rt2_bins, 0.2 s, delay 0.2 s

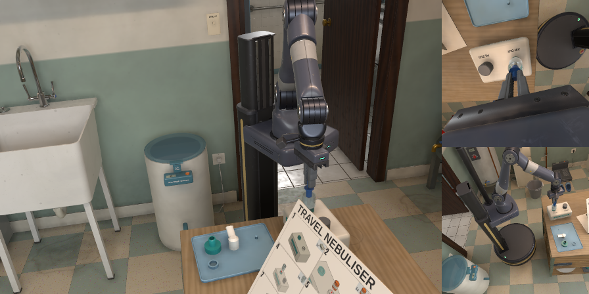R 439 -238 177, 0 -1 -100, -98 17 0, 11. Base. Camera 1190 -926 834, -78 42 -47, 51 86 -7

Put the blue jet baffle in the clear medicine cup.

0 128 128 124 128 128 128 236 128 128 128
